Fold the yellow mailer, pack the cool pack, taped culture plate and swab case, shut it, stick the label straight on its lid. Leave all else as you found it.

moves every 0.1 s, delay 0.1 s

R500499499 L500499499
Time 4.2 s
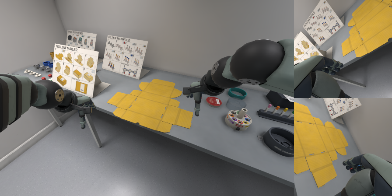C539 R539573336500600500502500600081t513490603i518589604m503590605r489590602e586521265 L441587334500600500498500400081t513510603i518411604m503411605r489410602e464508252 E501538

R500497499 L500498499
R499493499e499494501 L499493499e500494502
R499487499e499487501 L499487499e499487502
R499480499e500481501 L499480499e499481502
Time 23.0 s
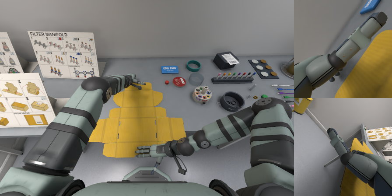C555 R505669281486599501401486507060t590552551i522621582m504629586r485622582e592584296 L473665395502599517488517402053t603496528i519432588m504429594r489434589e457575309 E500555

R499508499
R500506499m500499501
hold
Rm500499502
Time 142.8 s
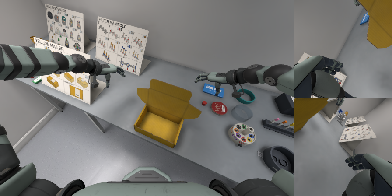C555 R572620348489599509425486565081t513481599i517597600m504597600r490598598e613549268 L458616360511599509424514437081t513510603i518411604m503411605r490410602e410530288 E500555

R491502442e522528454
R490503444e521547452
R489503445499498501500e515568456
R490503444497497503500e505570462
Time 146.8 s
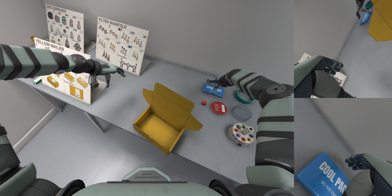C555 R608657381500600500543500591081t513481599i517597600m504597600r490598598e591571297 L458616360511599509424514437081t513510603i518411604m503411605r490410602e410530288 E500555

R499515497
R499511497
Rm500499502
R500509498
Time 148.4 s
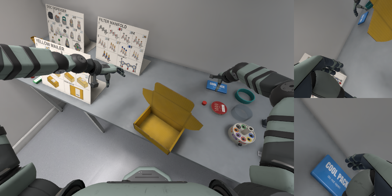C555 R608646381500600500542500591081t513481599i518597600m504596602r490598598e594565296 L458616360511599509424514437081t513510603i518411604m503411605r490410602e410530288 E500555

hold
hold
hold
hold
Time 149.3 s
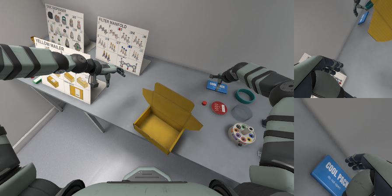C555 R608647381500600500542500591081t513481599i518597600m504598601r490598598e594565295 L458616360511599509424514437081t513510603i518411604m503411605r490410602e410530288 E500555

B482458551
B481457550
B486467539
R499501501 B492484520
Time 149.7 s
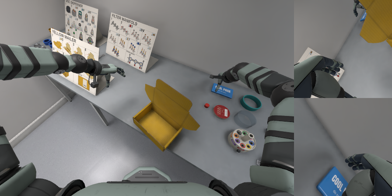C555 R608646381500600500542500591081t513481599i518597600m504598601r490598598e594565296 L458615360511599509424514437081t513510603i518411604m503411605r490410602e410530289 E500555

hold
hold
hold
hold
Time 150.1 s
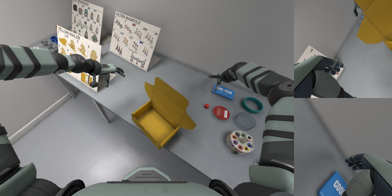C555 R607647381500600500542500591081t513481599i518597600m504598601r490598598e593565296 L457616360511599509424514437081t513510603i518411604m503411605r490410602e409530288 E500555

hold
hold
hold
hold
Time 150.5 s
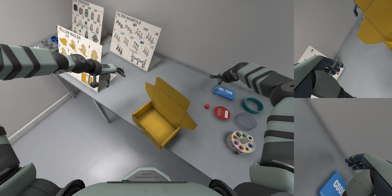C555 R608647381500600500542500591081t513481599i518597600m504598601r490598598e593565296 L458615360510599509424514437081t513510603i518411604m503411605r490410602e409530288 E500555

hold
hold
R516501494500504500500
R533503490500508500500
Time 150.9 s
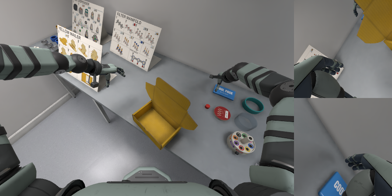C555 R608647381500600500542500591081t513481599i518597600m504598601r490598598e594565295 L458616360511599509424514437081t513510603i518411604m503411605r490410602e410530288 E500555

R542505488500511500500
R538504490501510500500
R523502493501506500500
R508499496
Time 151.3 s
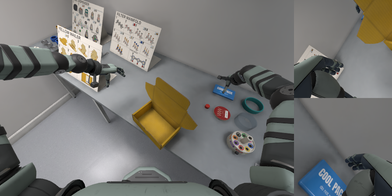C555 R622649378500600500553500585081t513481599i518597600m504598601r490598598e595569294 L458616360511599509424514437081t513510603i518411604m503411605r490410602e409530288 E500555

hold
hold
R499512500500499499500
R499525500500498499500
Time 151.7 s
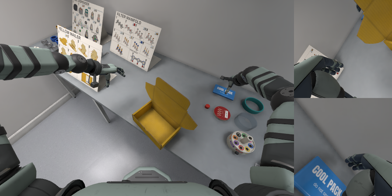C555 R625649377500600501555500584081t513481599i518597600m504598601r490598598e596569294 L458616360511599509424514437081t513510603i518411604m503411605r490410602e410530288 E500555

R499526499500498500500
R499518499
R499514499500499500500
R499512498
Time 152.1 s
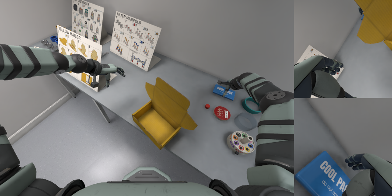C555 R625658377500600500553500585081t513481599i518597600m504598601r490598598e593576295 L458616360511599509424514437081t513510603i518411604m503411605r490410602e410530288 E500555

R499507498
hold
hold
hold
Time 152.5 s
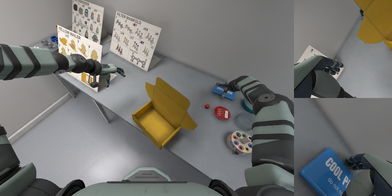C555 R625662377500600500552500585081t513481599i518597600m504598601r490598598e592580296 L458616360511599509424514437081t513510603i518411604m503411605r490410602e410530288 E500555

Rt500504502i500495502m500496502r500496502
Rt500505503i500494503m500495503r500494503
Ri500495503m500495503
Rt500503502i500497503m500495503r500495503
Rt500504502i500496502m500494502r500496502
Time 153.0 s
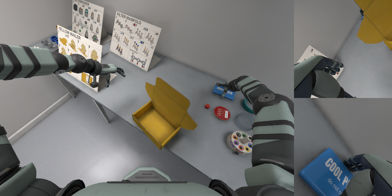C555 R625662378500600500552499585081t513485601i518592603m504594603r490593600e592580296 L458616360511599509424514437081t513510603i518411604m503411605r490410602e410530288 E500555

Rt500505502i500494502m500493502r500496501
Rt500506502i500494502r500495500
Ri500499500m500494501r500495500
Rt500499500i500502500r500494500
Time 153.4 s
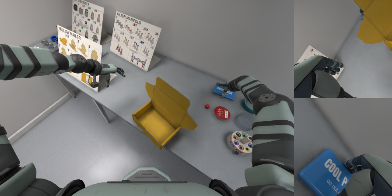C555 R625661378501600501552499585081t513489603i518585606m504591605r490587602e592580296 L458616360511599509424514437081t513510603i518411604m503411605r490410602e410530288 E500555

Rr500494500
Rm500496501r500494500
Rm500493501r500494500
Rr500500501
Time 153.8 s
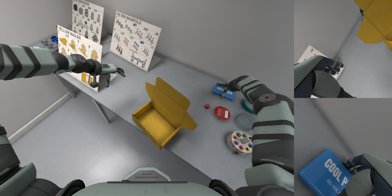C555 R625661378501600501552499585081t512488603i518587605m504589605r490581602e592580296 L458616360511599509424514437081t513510603i518411604m503411605r490410602e410530288 E500555

Rr500501500
Rm500494500
Rm500494500
Rm500494500
Rm500494501
Rm500493501
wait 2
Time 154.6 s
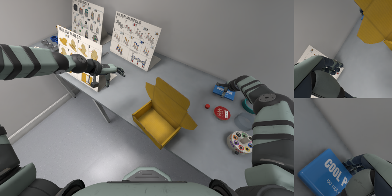C555 R625661378501600501552499585081t513488603i518587605m504582605r490581602e592580296 L458616360511599509424514437081t513510603i518411604m503411605r490410602e410530288 E500555

Rm500494500
hold
Rt500505502i500497501m500499501r500499500
Rt500512503i500493502m500498501r500498501
Rt500518504i500490502m500495500r500497501
Rt500518504i500490502m500493501r500496501
Rt500519503i500490501m500490500r500497500
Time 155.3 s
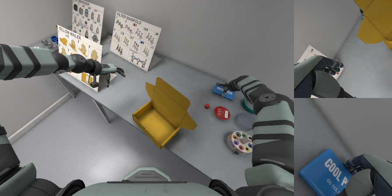C555 R625661378501600501552499585078t513491604i518583606m504581605r490581602e592580297 L458616360511599509424514437081t513510603i518411604m503411605r490410602e410530289 E500555

hold
hold
Rt499519503m500490500r500496500
R499495497
R499483497
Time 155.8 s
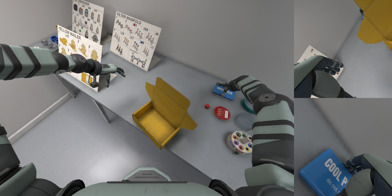C555 R625661378501600501552499585076t513492604i518581606m504580605r489580602e592580297 L458616360511599509424514437081t513510603i518411604m503411605r490410602e410530288 E500555

R499469498
R499461498
R499456498
R499451498t498518503
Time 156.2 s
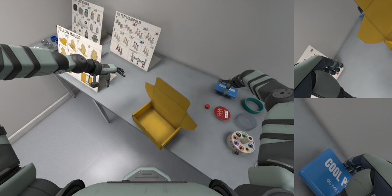C555 R624652377500600500552500585076t513492604i518581606m504580605r489580602e595571294 L458616360511599509424514437081t513510603i518411604m503411605r490410602e409530288 E500555

R499448499
R499447499e501475495
R499457498
R499477498
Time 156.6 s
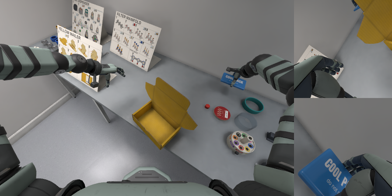C555 R625631377500600500552499585077t513491604i518581606m504580605r489580602e598558291 L458616360511599509424514437081t513510603i518411604m503411605r490410602e410530288 E500555

hold
hold
hold
hold
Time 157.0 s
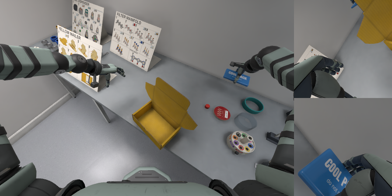C555 R625626377500600500552500585077t513491604i518581606m504580605r489580602e598556290 L458616360511599509424514437081t513510603i518411604m503411605r490410602e410530288 E500555

hold
B497506496
B493517488
Rt497518503r501496500 B489530479
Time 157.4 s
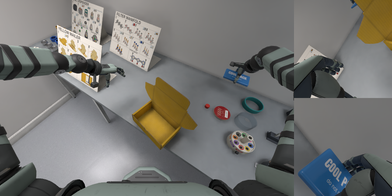C555 R624627377500600500552500585077t513491604i518581606m504580605r489580602e596555289 L457616360510599509424513437081t513510603i518411604m503411605r490410602e408530287 E500555

B485541472
B481551467
B478558462
B478561459
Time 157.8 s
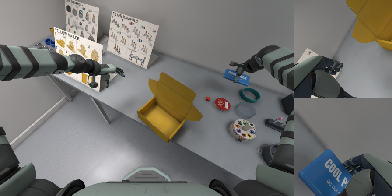C555 R624625377500600500552500585077t511491604i518581606m504580605r490580602e599555292 L457616360511599509424514437081t513510603i518411604m503411605r490410602e410530288 E500555

Rt500518504 B478562457
B478561458
B479557461
R498498499 B482550467
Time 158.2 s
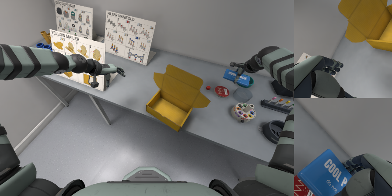C555 R625626377500600500552500585077t512490603i518580606m504580605r490580602e600556293 L458616360511599509424514437081t513510603i518411604m503411605r490410602e412530288 E500555

B485542472
B489530480
B493517488
hold
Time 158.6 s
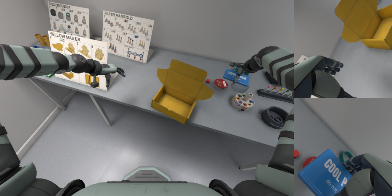C555 R625625378501600500552499585077t512490603i518580606m504580605r490580602e600556292 L458616360511599509424514437081t513510603i518411604m503411605r490410602e412530289 E500555

hold
hold
hold
hold
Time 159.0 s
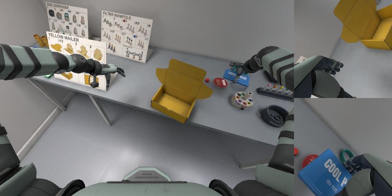C555 R624626377500600500552500585077t512490603i518580606m504580605r490580602e597556290 L457616360510599509424514437081t513510603i518411604m503411605r490410602e409530288 E500555

Rt501518504i499493501m500492500r499496501
hold
hold
hold
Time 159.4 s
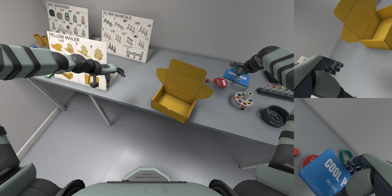C555 R625626377500600500552500585077t513490603i517581606m503580605r489579602e598556291 L458616360511599509424514437081t513510603i518411604m503411605r490410602e410530288 E500555

hold
R490498479500498500500t498518504r501498500
R480497460500495500500e531487465
R475496449500494500500e535490456
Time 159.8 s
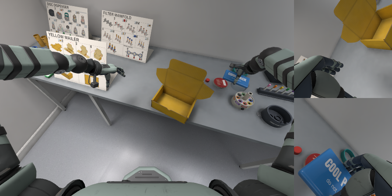C555 R622626372500600500551500586077t513490603i517581606m503580605r489580602e600554287 L458616360511599509424514437081t513510603i518411604m503411605r490410602e410530287 E500555

R474496449500494500500e530498457
R473497450500493501500e525502460
R473498451500493501500e522507461
R473498454499494500500e518511465
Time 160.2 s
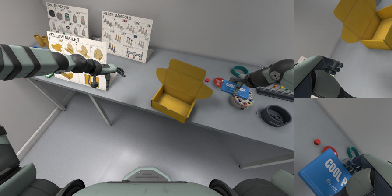C555 R612625353500600501542499591077t513490603i517581606m503580605r489580602e614552269 L458616360511599509424514437081t513510603i518411604m503411605r490410602e409530289 E500555

R472498456499494500500e514513470
R469499464499495500500
R466500473500496500500
R461501486500497500500t497518504i500492501m501491500r500497500
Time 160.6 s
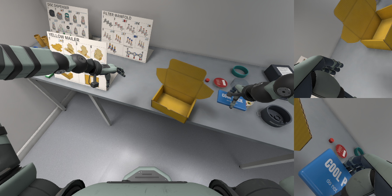C555 R600625337500600500535500594077t513490603i517581606m503580605r489580602e620557256 L458616360511599509424514437081t513510603i518411604m503411605r490410602e409530289 E500555

R458503496
R454504507499499500500
R452505514
R449505518
